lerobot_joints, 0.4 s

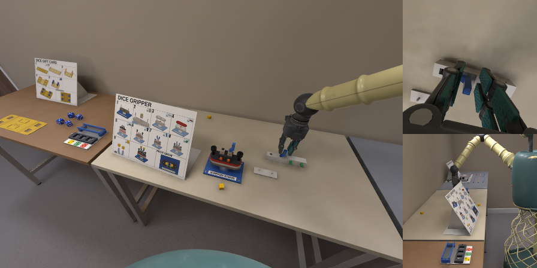R joints 142 36 16 111 -55 -49 46, 687 -339 72, -1 0 -100, -22 -98 0, 28. Torso joints 597. Base. Camera 135 7 605, 76 7 -65, 9 -100 0
{"j1.pos": 141.5, "j2.pos": 36.3, "j3.pos": 15.9, "j4.pos": 110.5, "j5.pos": -54.6, "j6.pos": -49.0, "j7.pos": 45.6, "grip.pos": 25, "t1.pos": 597.5, "forward.pos": 0.0, "left.pos": 0.0, "turn_left.pos": 0.0}

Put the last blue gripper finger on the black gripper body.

{"j1.pos": 141.6, "j2.pos": 36.3, "j3.pos": 15.9, "j4.pos": 110.6, "j5.pos": -54.7, "j6.pos": -48.7, "j7.pos": 45.7, "grip.pos": 5, "t1.pos": 597.5, "forward.pos": -0.1, "left.pos": 0.0, "turn_left.pos": 0.0}
